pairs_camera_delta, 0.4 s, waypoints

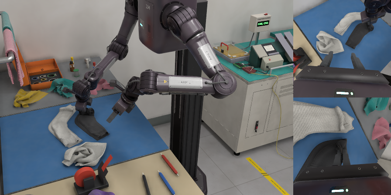R -330 59 1717, -10 49 87, 19 -85 50, 4. L -146 80 1417, -54 61 58, 35 -47 81, 59. Base. Camera 1744, -1 -86 -50

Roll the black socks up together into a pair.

R: position x=+0 y=+0 z=-1 rotation rx=+1.1 ry=+0.2 rz=-0.3 grip=+1 | L: position x=+0 y=+0 z=+0
